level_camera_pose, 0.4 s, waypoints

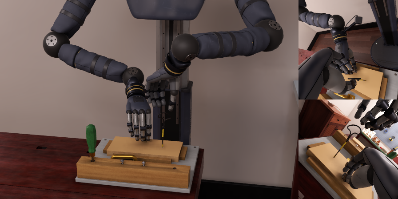R -17 614 1286, 6 92 -38, 14 -39 -91, 1, tips 15 39 124, 21 55 125, 4 55 125, -12 56 122, -27 58 110. L 46 490 1247, 0 100 0, 55 0 -83, 29, tips 15 -25 125, 21 -69 125, 4 -69 125, -12 -69 122, -27 -72 109. Base. Camera 652, 0 36 93, 100 1 0
R496654572506592462514461409001t500500500i500500500m500500500r500500500l500500500 L511623562500600500555500417029t500500500i500500500m500500500r500500500l500500500 B500500500

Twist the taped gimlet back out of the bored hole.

R496656572505593464514463408017t499484503m500499500l500501500 L513624561499600502542502409029m500500499
